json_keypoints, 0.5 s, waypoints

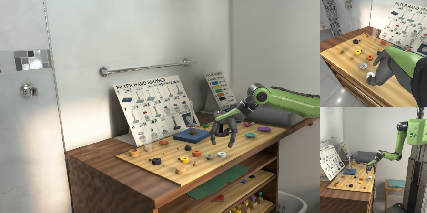R 473 -182 63, 21 31 -93, 84 -54 0, 29, tips 15 17 125, 15 77 125, 6 43 74, -10 40 66. Base. Camera 646 826 427, 5 -98 -21, -100 -4 -6
{"arm": {"points": [448.2, -220.1, 174.0, 452.6, -169.2, 62.6, 493.5, -195.7, 62.8], "thumb": [15.0, 16.6, 124.6], "index": [14.9, 77.4, 125.1], "middle": [6.4, 43.4, 73.9], "ring": [-10.1, 40.4, 65.8]}, "base": [0.0, 0.0, 0.000]}

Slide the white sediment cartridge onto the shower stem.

{"arm": {"points": [449.1, -219.5, 138.3, 452.8, -168.4, 27.1, 494.0, -194.4, 27.2], "thumb": [15.1, 16.7, 124.7], "index": [14.9, 77.5, 125.1], "middle": [6.5, 43.4, 74.0], "ring": [-10.1, 40.4, 65.9]}, "base": [0.1, 0.0, 0.000]}
